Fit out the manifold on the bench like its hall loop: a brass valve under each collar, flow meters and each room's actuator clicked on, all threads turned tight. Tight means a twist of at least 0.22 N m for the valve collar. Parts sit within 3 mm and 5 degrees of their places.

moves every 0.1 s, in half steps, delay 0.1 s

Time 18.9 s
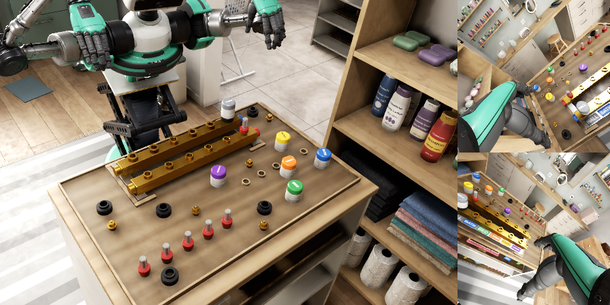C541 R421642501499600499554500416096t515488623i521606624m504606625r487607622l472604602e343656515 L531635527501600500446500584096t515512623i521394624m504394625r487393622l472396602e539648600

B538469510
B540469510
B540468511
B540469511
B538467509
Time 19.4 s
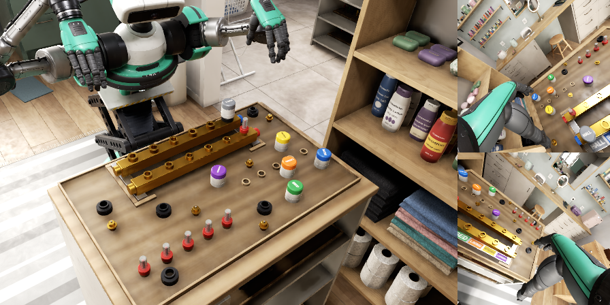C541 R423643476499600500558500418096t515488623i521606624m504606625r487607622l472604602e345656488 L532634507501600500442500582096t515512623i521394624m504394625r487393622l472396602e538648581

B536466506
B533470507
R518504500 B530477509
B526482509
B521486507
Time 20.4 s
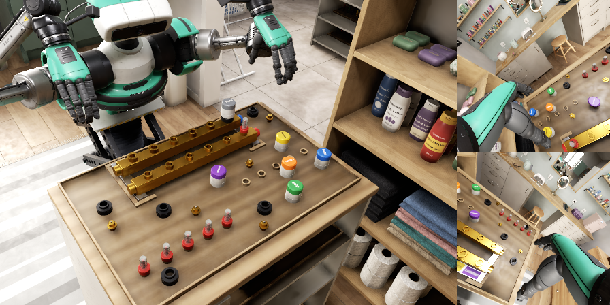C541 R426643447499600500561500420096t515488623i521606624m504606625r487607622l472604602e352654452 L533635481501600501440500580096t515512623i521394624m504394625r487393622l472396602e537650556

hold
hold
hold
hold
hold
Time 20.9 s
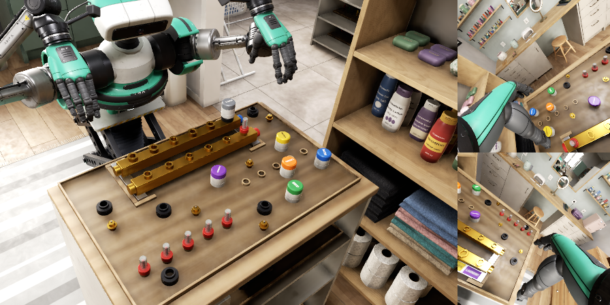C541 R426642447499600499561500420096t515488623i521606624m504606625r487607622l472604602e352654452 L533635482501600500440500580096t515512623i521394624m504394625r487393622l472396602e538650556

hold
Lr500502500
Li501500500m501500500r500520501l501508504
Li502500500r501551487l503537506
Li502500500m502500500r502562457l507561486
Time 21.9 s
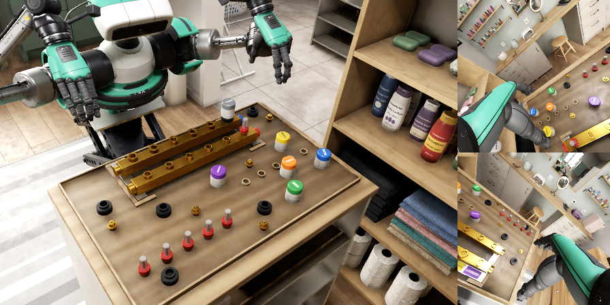C541 R426642447499600499561500420096t515488623i521606624m504606625r487607622l472604602e352654452 L533635482501600500440500580096t515512623i523394624m506394625r490461570l479461564e538650556

Rr500499500 Lr500500498l500500498
Ri501500500m501500500r500480501l501492504 Lr500500498
Ri502500500m502500500r501448487l503463506 Lr500500498l500500498
Ri502500500r502438457l507439486 Ll500500498
Rr502459447l506447460 Lr500499499
Rr502486461l504474456
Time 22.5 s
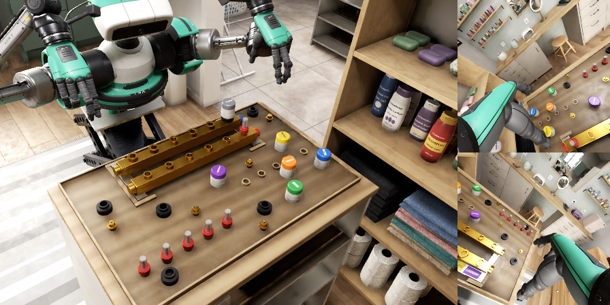C541 R426642447499600499561500420096t515488623i523605624m506606625r489545594l476551600e352654452 L534635482501600500440500580096t515512623i523394624m506394625r490461567l479461561e538650556

Rr501499487l500496474 Ll500500499
Rr500500498l500500492
R500504500t500502501i500494501m500497500r500500497l501501495
R504512493500496500500t500508501i500489501m500492500e493500503
R505522485500492500500t500511501i501486501m500488500e482502508
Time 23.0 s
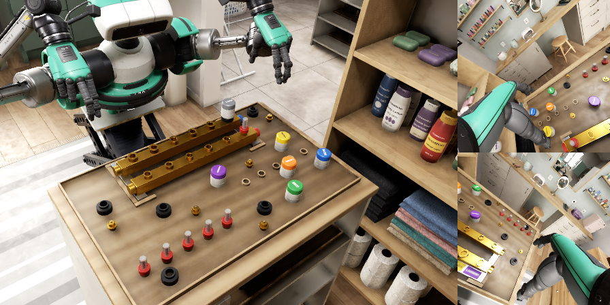C541 R426643447499600499561500421096t515489623i523601625m506605625r490540567l479539561e352655452 L534635482501600500440500580096t515512623i523394624m506394625r490460566l479461560e538650556

R509534477498488500500t500512501i501488500m500488500l500500499
R510544472498486498500t500512500i500489500m500488500
R514552464498482498500t500512500i500489500m500488500
R515554460498480498500t500512500i500488500m501488500
R517556461498480498500t500512500i500488500m501488500
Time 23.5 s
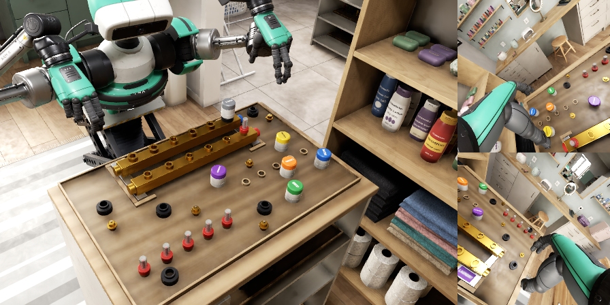C541 R429652440500600499570499429060t515508624i524582626m506585625r490540566l479539560e346659454 L534635482501600500440500580096t515512623i523394624m506394625r490460566l479461560e538650556

R516556463498480498500t500511500i500495500m500488500
R516558463498480498500t500509500i500496500m500495500
R514558462498480498500t500502500i500498500m500496500
R514558462498480498500i500499500m500499500
R514556462498480498500t500509498i499494499m500493499r500501499l500500499
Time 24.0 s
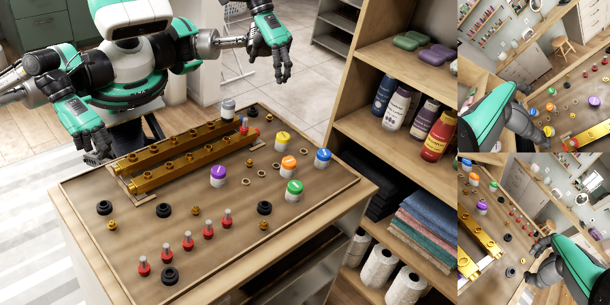C541 R433666430502600498582497442037t515520625i524572626m506573625r490540566l479539560e341665456 L534635482501600500440500580096t515512623i523394624m506394625r490460566l479461560e538650556

R514556462498480498500t500502500i500499500m500499500r500501500l500500499
R514558464498480498500t500508499i500496499m500496499
R514558464498480498500t500497500i500502500m500502500r500500501l500500501
R514558464498482498500t500498500i500502500m500502500
R513558466498482498500
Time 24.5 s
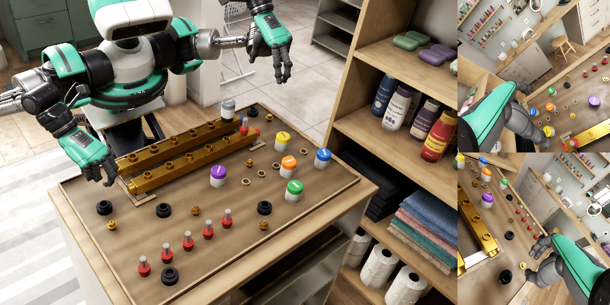C541 R437680421504600498590496458029t515525624i523569625m506569625r490541566l478539560e339669457 L533635482501600500440500580096t515512623i523394624m506394625r490460566l479461560e538650556

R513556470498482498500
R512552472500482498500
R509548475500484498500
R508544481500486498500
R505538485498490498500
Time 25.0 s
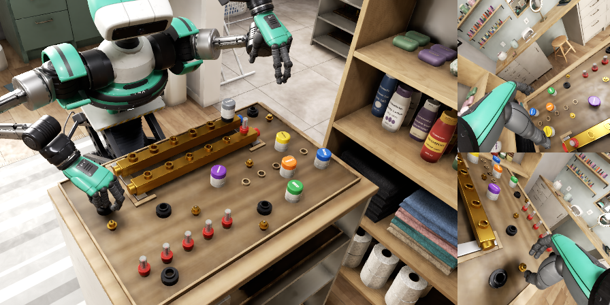C541 R440693414506600499596494471033t515523624i524571625m506571625r490540566l478539560e341672456 L534635482501600500440500580096t515512623i523394624m506394625r490460566l479461560e538650556

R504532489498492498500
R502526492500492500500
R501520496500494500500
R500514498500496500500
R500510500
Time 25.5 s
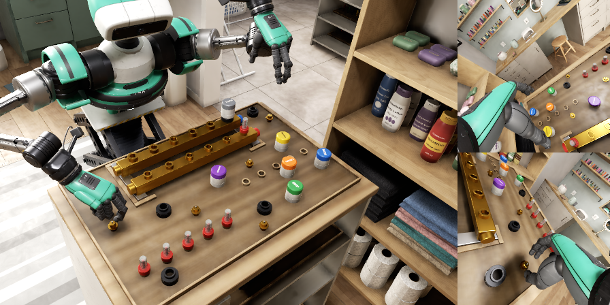C541 R440699411507600499597493478033t515523624i524571625m506571625r490540566l478539560e342673455 L534635482501600500440500580096t515512623i523394624m506394625r490460566l479461560e538650556

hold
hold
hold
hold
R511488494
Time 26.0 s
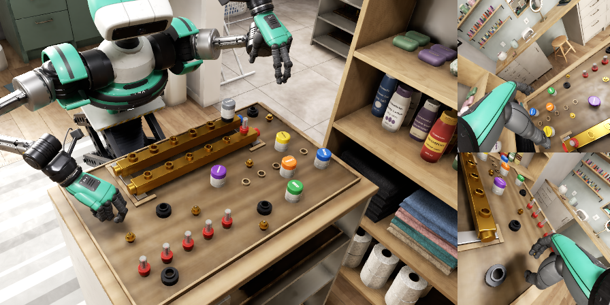C541 R441700411507600499597493479033t515523624i524571625m506571625r490540566l478539560e342673455 L534635482501600500440500580096t515512623i523394624m506394625r490460566l479461560e538650556

R523478487
R540480478
R547492473
R544506475e544496477
R535514481498500500500
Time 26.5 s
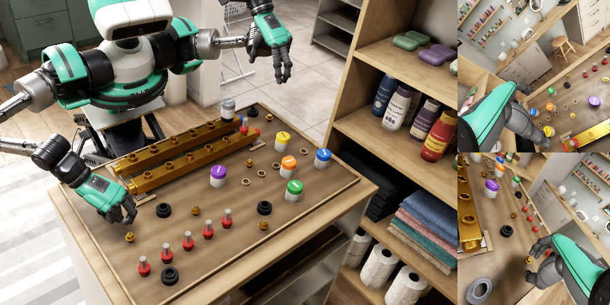C541 R448696407507600499597493479033t515523624i524571625m506571625r490540566l478539560e349674451 L534635482501600500439500580096t515512623i523394624m506394625r490460566l479461560e538650556

R519518488
R510516494
R503512497
hold
hold
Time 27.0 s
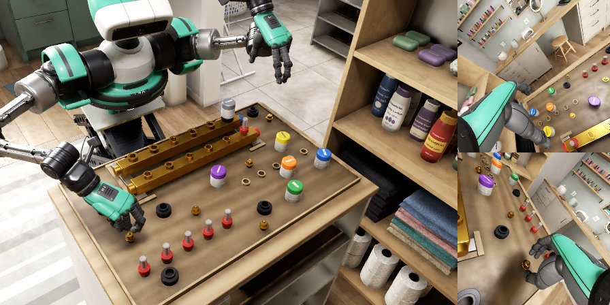C541 R452699404507600498597493479033t515523624i524571625m506571625r490540566l478539560e354674448 L533635482501600500440500580096t515512623i523394624m506394625r490460566l479461560e537650556

hold
R498502502
hold
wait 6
R507506495
R512508492t500502500i500498500m500498500
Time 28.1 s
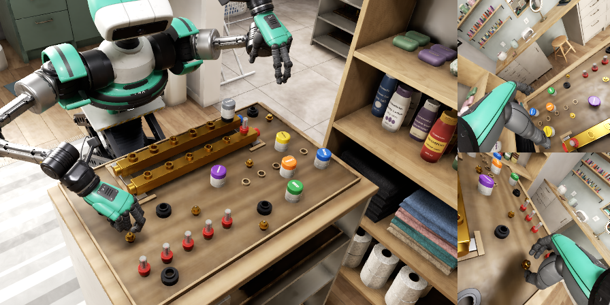C541 R452700404507600498597493479033t515523624i524571625m506571625r490540566l478539560e354674448 L534635482501600500440500580096t515512623i523394624m506394625r490460566l479461560e538650556

R510514494t500507500i500492500m500492500
R504516499t500501500i500499500m500499500
R500522500t500508499i500497499m500497499r500500498l501500498
R498522500t500502500i500497500m500497500r500499500l501500500
R498520500
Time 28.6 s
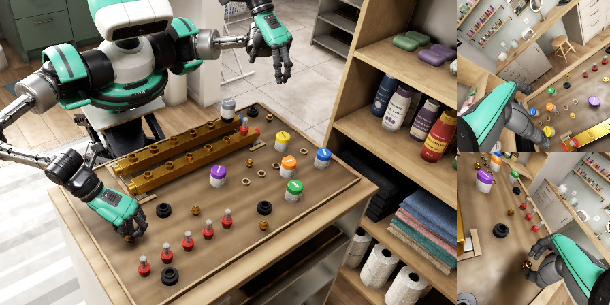C541 R454703403507600498597493479023t515529624i524567625m507567625r490540565l479539559e355675448 L533635482501600500440500580096t515512623i523394624m506394625r490460566l479461560e538650556

R500516500t500501501m500496501r500500501
R500512502t500503500i500497500m500497500
R500510502i500495500m500495500
R500510500t500504500m500495500
R500512500i500496500
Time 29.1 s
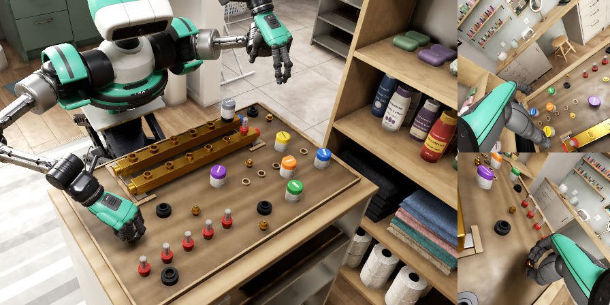C541 R454706403507600498597493479013t515532624i524560625m507560625r490540566l479539560e354676448 L534635482501600500440500580096t515512623i523394624m506394625r490460566l479461560e538650556

R500510500t500499500i500499500m500499500
Rt500507498i499497499m500497499r500500499l500500499
Rt501516495i499494498m499493497r500500497l500500497
Rt502521493i498491497m499491496
Rt502519493i499492497r500500497l501500497
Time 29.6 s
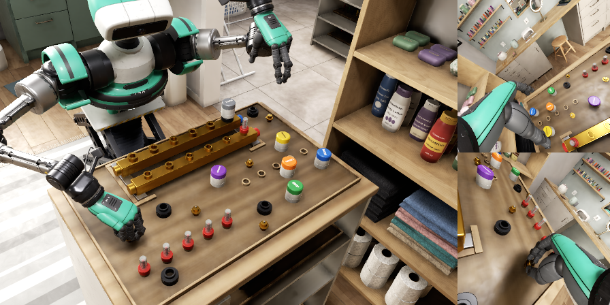C541 R454707403507600498597492479008t515534624i523557625m506558625r490540564l479539558e354676448 L533635482501600500440500580096t515512623i523394624m506394625r490460566l479461560e538650556

R500510500t502520493i498490497m500490496r500500497l501500497
hold
R499496504502498500500t501519493i498490496r500500497l500500498
R498474510502494500500r500500497l500500498
R497450532500488500500
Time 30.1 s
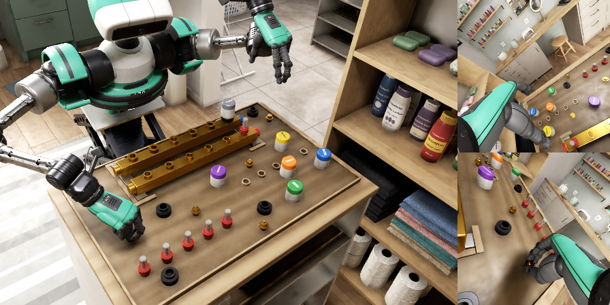C541 R454706404507600499598493479007t516535624i523556625m507558625r491540560l479539554e354676448 L534635482501600500440500580096t515512623i523394624m506394625r490460566l479461560e538650556

R492440566500482500500r499501498l500501498
R486442593500476500500
R483452605500474500500
R485460609500474500500r500501499l500501499
R485468609502474500500e477482513
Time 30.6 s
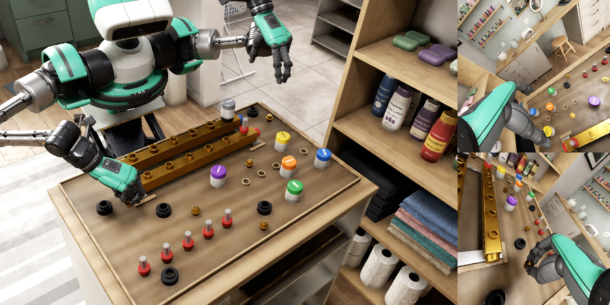C541 R451692422507600499600493497007t515535624i523556625m507558625r490540558l479541552e350674450 L533635482501600500440500580096t515512623i523394624m506394625r490460566l479461560e537650556

R484472611502474500500
R484476613502474500500i499491497r500501499l500501499
R486482612502474500500
R488488604502476500500
R488498592502478500500r500501499
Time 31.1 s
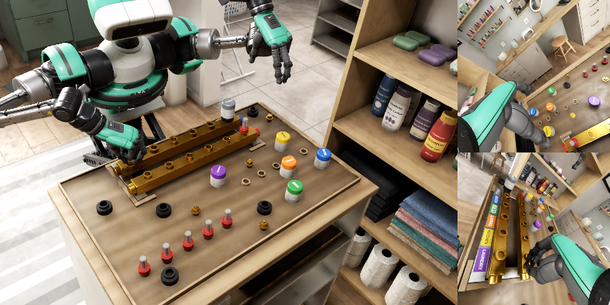C541 R448686450507600501598493519007t516535624i524556625m507558625r490542556l478542551e344671454 L533635482501600500440500580096t515512623i523394624m506394625r490460566l479461560e538650556

R490508576502482500500
R493518552502488500500
R496522528500492500500t501518493i498493497m499491496
R497520512t501517494
hold
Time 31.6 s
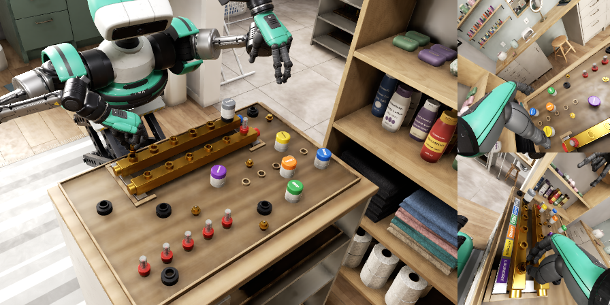C541 R446688464507600502595493530007t516535624i524556625m507558625r490543556l478542551e341671456 L533635482501600500440500580096t515512623i523394624m506394625r490460566l479461560e538650556

R500504500502500500500t501518493m499490496
Rt501519493
hold
hold
R498506500
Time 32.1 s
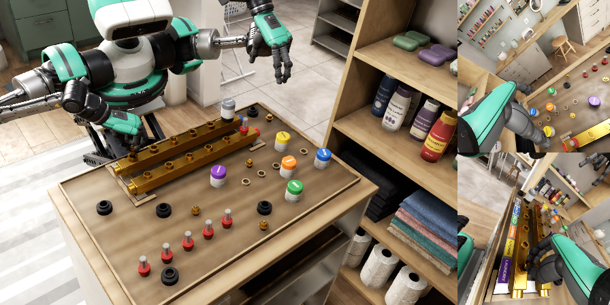C541 R446689464507600503595493530006t516535624i524555625m506558625r490543556l478542551e341671456 L534635482501600500440500580096t515512623i523394624m506394625r490460566l479461560e538650556

R496508499
R496512499t501517493
R498512500
R500516502
R500518502
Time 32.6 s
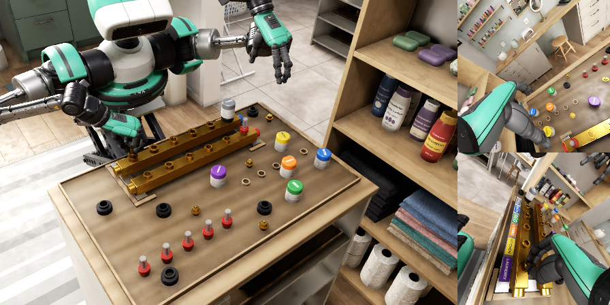C541 R445691464507600502595493530006t516535623i524555625m506558625r490543556l478542551e340671456 L533635482501600500440500580096t515512623i523394624m506394625r490460566l479461560e538650556

Rt501518493i498492497m500489495
R500510500
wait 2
R500514500t501522492i497491496m499488494
R500522500t501522491i497490496
R500528500
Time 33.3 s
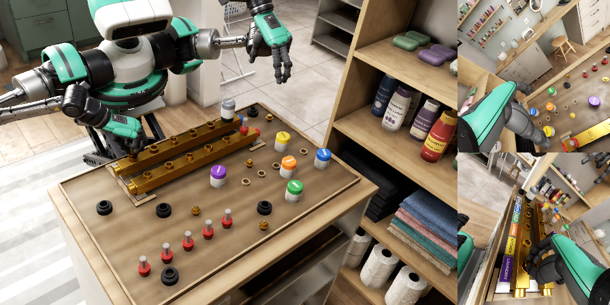C541 R446692464507600502595492530006t516535623i524555625m506558625r490543556l478542551e340672457 L533635482501600500440500580096t515512623i523394624m506394625r490460566l479461560e538650556

R500530500t501523491m500488494
R500538500t503525490i498489496m500487494
R500544498t503526489i498489495
R500540500
Rt502525490i497490496
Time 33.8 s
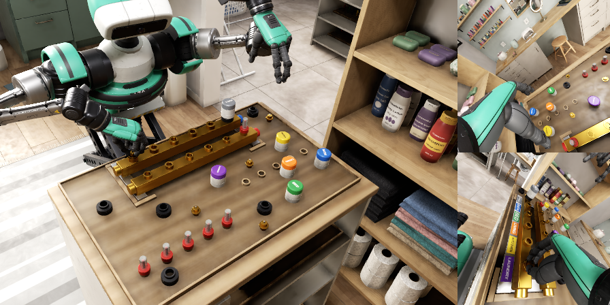C541 R446694464508600502595491530006t516535624i524555624m507557625r490543556l478542551e339672458 L533634483501600500440500580096t515512623i523394624m506394625r490460566l479461560e538650556

hold
hold
hold
R500522498
R500508498
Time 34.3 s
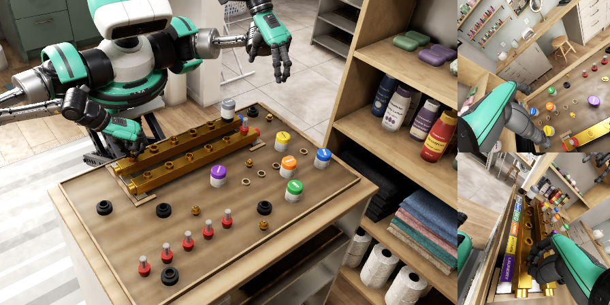C541 R446694464509600502595491530006t516535624i523555624m507557624r490543556l478542551e338672458 L533635483501600500440501580096t515512623i523394624m506394625r490460566l479461560e538650556

R500502500
R500498500
Rt502523491i498491496m498489495
Rt500515495i499494498m499492497r499501500
Rt500514495
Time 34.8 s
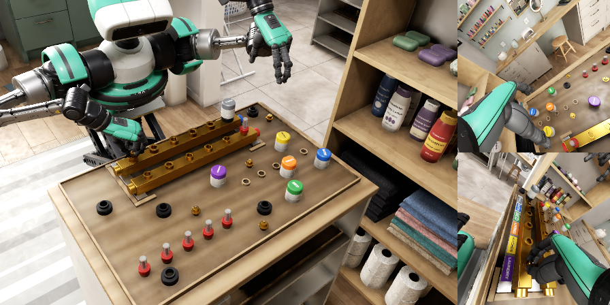C541 R445694464507600503595493530006t516535624i523555625m506557625r490543556l478542551e339672457 L533634482501600500439500580096t515512623i523394624m506394625r490460566l479461560e538650556

Rt501515495
Rt501516494m499492496
Rt500508498i499497499m500496498 L500510500t500495501i501509501m500506500
Rt499500500i499500500m501500500 L498522500500502500500t500489501i501514501m500511500
Rt500499500i500501500m500501500 L497536497500506500500t500489501i500514500m500512500e509506516
Rt500499500i500502500m500502500 L495548495498508500500t500487500i500511500m500512500e513510527
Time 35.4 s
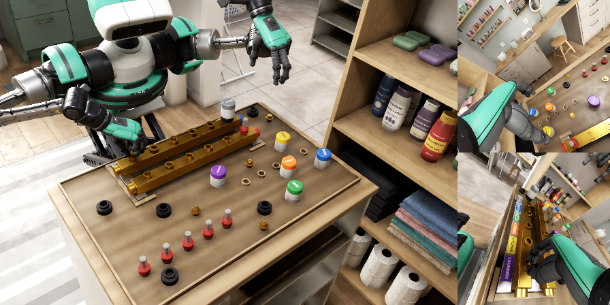C541 R446694464507600503595493530009t516533624i524556625m507558626r490543556l478542551e339672457 L533637482501600500440500580085t515504624i524406625m506402625r490460566l479461560e538651556

R500490500t500499500i500502500m500502500e500488498 L495556493498508500500t500488500i500512500m500512500e515508534
R498468498500504500500t500498500i500502500m500503500e507486495 L496562491498508500500t500488500i500513500m500512500e514506540
R498452481498512500500t500492500i500509500m500508500r500498503l500498503 L496566491498508500500t500487500i500512500m500512500e512508539
R498452454500524502500t500493500i500509500r500499503l500499503 L493568492498510500500t500489500i500505500m500512500e512520531
R500458426499536504500t499496500r500498506l501498506 L494568490498510500500t500490500i500505500m500507500
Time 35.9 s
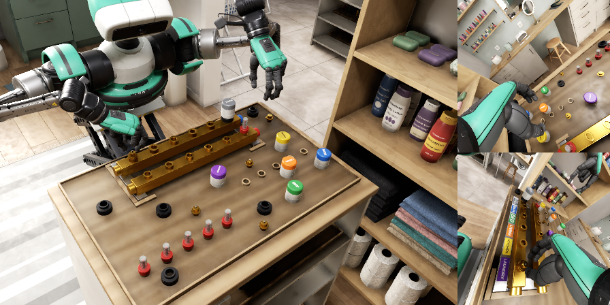C541 R445687462507600501596493525021t516528624i524563625m506565626r490542557l478541552e340670456 L532651480502600499446502584048t515486624i524425625m506421625r490460566l479461560e542654566

R499468410499540504500i500503500r500499503l501500504 L494568490498510500500t500498500m500505500
R498478403499542504500r500500502l500500503 L494570490498510500500t500497500i500503500m500503500
R497482399499542504500i500501500r500500502l500500502 L494568490498510500500t500496499i500502499m500503499r500500499
R497484399499542504500 L496568491498510500500t501480495i499510498m500510497r500500497l500499498
R497488399499542504500r500500502 L495568493498510500500t500498500i500501500m500501500r499500500l501500500
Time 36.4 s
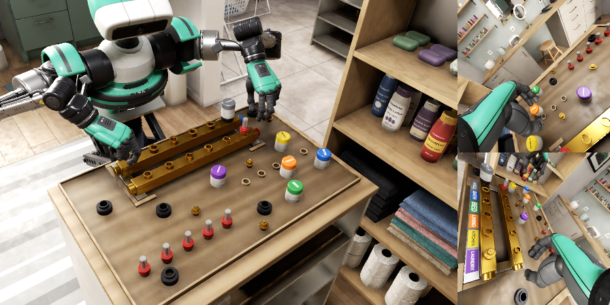C541 R445679438504600500600496491027t515525624i524568625m506568626r490541562l478540558e343669454 L530668477502600497454504589033t515477624i524429625m506429625r490460566l479461559e544663570

R499490402500542502500r500500502l501500501 L495568493498510500500t500504501i500498501m500498501r500500501l500500501
R499492402500542502500r500500502 L494568490498508500500
R498492407499538504500l501499501 L494566490498508500500
R499496420499532504500r500499501 L495562493498508500500i500499500
R499498438500526502500r500499501 L495558495498510500500
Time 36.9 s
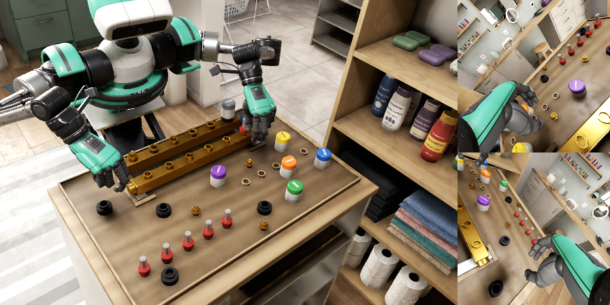C541 R444676414501600500591499457028t515525624i524568625m506568626r490541565l479539559e350668450 L529684475502600495461505592033t515477624i524429625m506429625r490460566l478461560e545671574

R499500457500518502500 L497554495498508500500
R499500475498510502500 L497548495498506500500
R500502490 L497542495500506500500
R500502498500502500500 L497534495500506500500
L498528498
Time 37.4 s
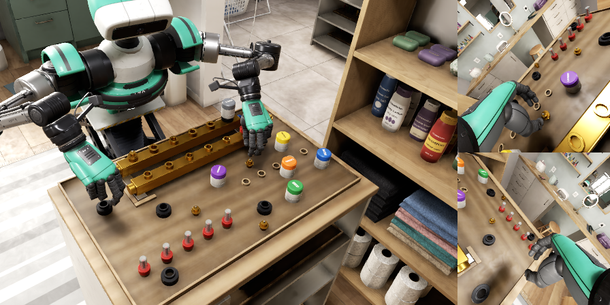C541 R444675406500600500585500448028t515525624i524568625m506568626r490540566l479539559e354667448 L528696474502600494468506594034t515477624i524429625m506429625r490460566l478461560e545676577

L498522500498502500500
L500518500498502500500
L500512500
hold
hold
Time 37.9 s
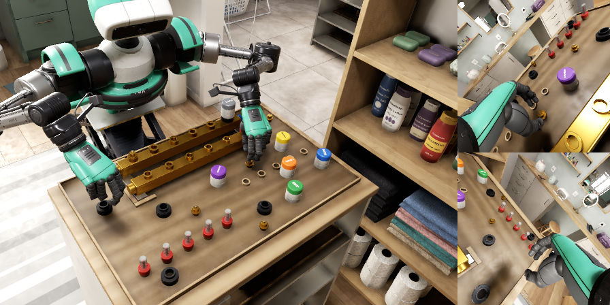C541 R444675406500600500585500447028t515525624i524568625m506568626r490540566l479539559e354667448 L528700473502600493469507595034t515477624i524429625m506429625r490460566l478461560e545678578

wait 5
L498504502
hold
hold
hold
L504504501
L508506502t500498500i500502500m500502500
L508512502t500492500i500508500m500508500
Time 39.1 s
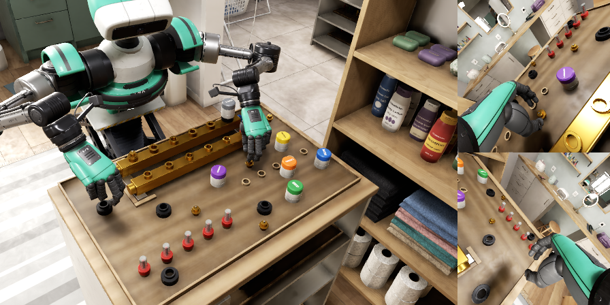C541 R444675406500600500585500447028t515525624i524568625m506568626r490540566l479539559e354667448 L528700473502600493469507595034t515477624i524429625m506429625r490460566l478461560e545678579

L502516502t500498500i500501500m500501500
L500522502t500491498i500504499m500504499r500500498l501500498
L500522500t500498500i500504500m500504500r499500500l501500500
L500520500t500498500i500504500m500504500r500500501
L500516500t500500501i500504500m500504500r500500501
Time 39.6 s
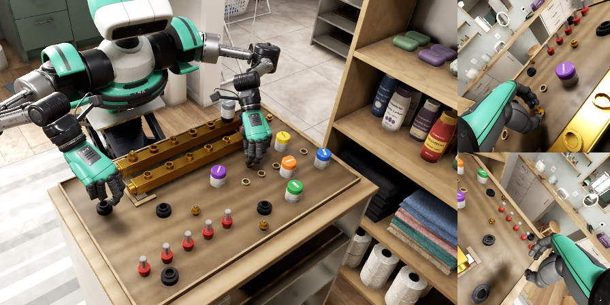C541 R444675406500600500585500447028t515525624i524568625m506568626r490540566l479539559e354667448 L529704474502600493469507595019t515470624i524436625m506436625r490460566l479461559e545680580

L500512500t500498500i500503500
L500510500t500497500i500504500m500504500
L500512500t500496500i500504500m500504500
L500512500
L500510502t500499500i500502500
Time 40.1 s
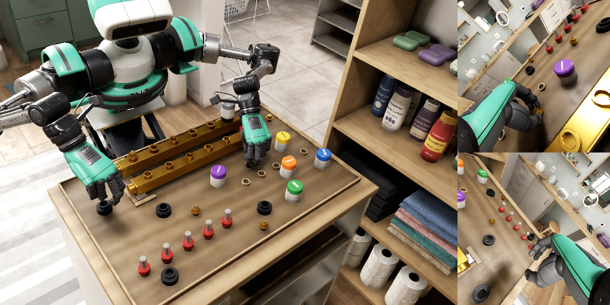C541 R444675406500600500585500447028t515525624i524568625m506568626r490540566l479539559e354667448 L529707473502600493469508595012t515468624i524441625m506441625r490460566l479461560e545681580

L500510502t500493498i499503499m500502499r500500499l500500499
R500504500 Lt501485495i499506498m500506498r500500497l500500497
Lt502480492i498509496m500508496
Lt502481493r500500497l501500497
Li498509497m499509497r500500497l501499497
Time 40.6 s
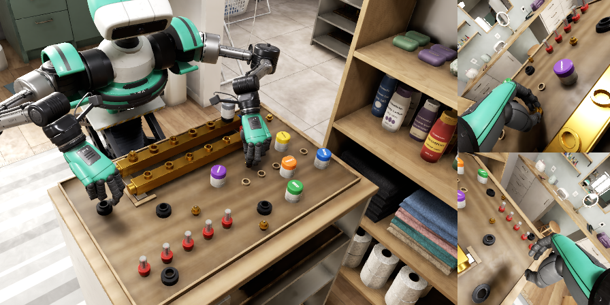C541 R444676406500600500585500447028t515525624i524568625m506568626r490540566l479539559e354667448 L529707474502600493469508595008t516465623i524442625m506442624r490460564l479461557e545681580

Lr500500497
L500498500502502500500r500500497l500500498
L500478502502504500500m500508497r500500497l500500498
L489450506500512500500
L470424514500524500500r500499498l500499498
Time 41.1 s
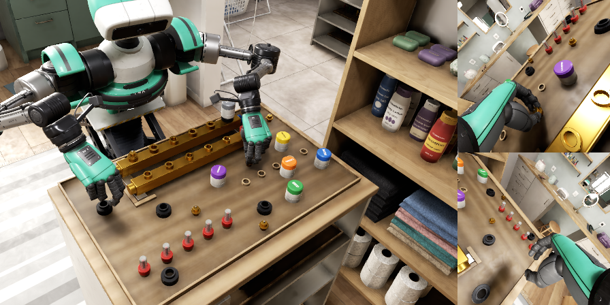C541 R444676406500600500585500447028t515525624i524568625m506568626r490540566l479539559e354667448 L529704474502600493471507596007t516465623i523443625m505443625r490460559l479460553e545680580

L448422523500532500500e504466501
Re498492502 L430430532500536500500
L418448538500536500500t500482493r499499499l500499499
L410458540500538502500
L405474543502538502500
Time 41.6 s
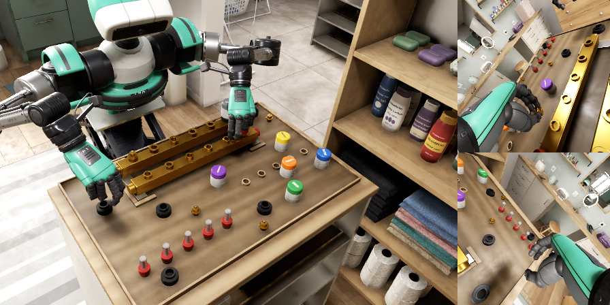C541 R444675406500600500585500447028t515525624i524568625m506568626r490540566l479539559e354667449 L513687481501600493499507600007t516465623i523443625m506443625r490459557l478459552e546674581

L402484544502536500500r500499499
L407494541502534500500
L414504539500532500500
L428514531500528502500
L445524525502522502500
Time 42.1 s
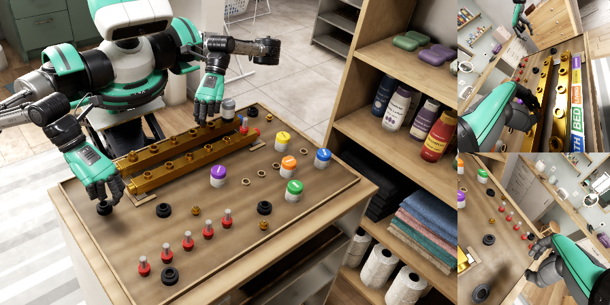C541 R444676406500600500585500447028t515525624i524568625m506568626r490540566l479539559e354667449 L491684491499600493529507596007t516464623i523443625m506442625r490458556l478458551e546673580

L466528515502516502500
L484526507500510500500
L495518503
hold
L500504500
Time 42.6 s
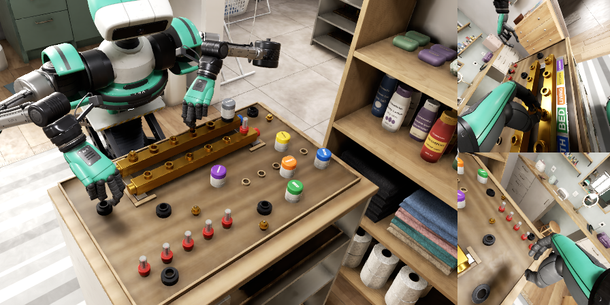C541 R444676406500600500585500447028t515525624i524568625m506568626r490540566l479539559e354667449 L485689494498600493538507592007t516464623i523443625m506442625r490458556l478458551e546676580

hold
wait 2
L500506502t499483494i499510496r500499499
L499508504
L501512504
L502512502
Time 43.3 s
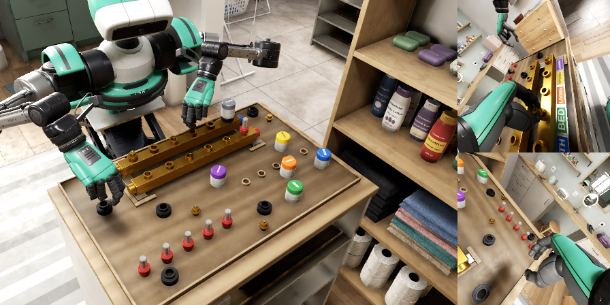C541 R444676406500600500585500447028t515525624i524568625m506568626r490540566l479539559e354667449 L485690494498600493538507592007t515465623i524444625m506442625r490457556l478458551e546676581

L500516500t501482493i498507497m500509495
L498516500
L500516500
L500516500
Lt503485495
